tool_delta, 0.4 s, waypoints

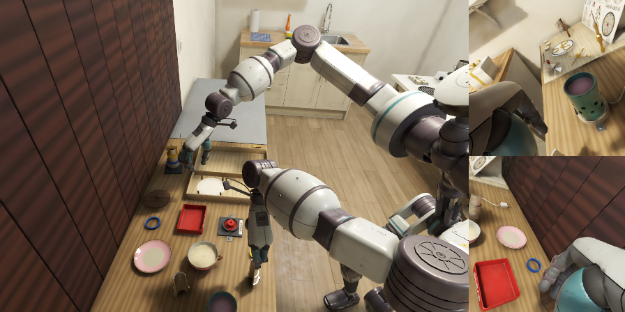R -121 696 840, -1 100 0, -79 -1 -61, 36, tips 21 30 153, 34 86 155, 9 86 155. L 92 732 464, -1 100 -1, -15 1 99, 33, tips 21 -21 153, 22 -95 155, 8 -54 93. Camera 900, 3 61 79, 100 -4 0

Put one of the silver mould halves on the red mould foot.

R500500499500500500501t500500500i500500500m500499500 L491497563500499484500t500499500i500500500m500500500
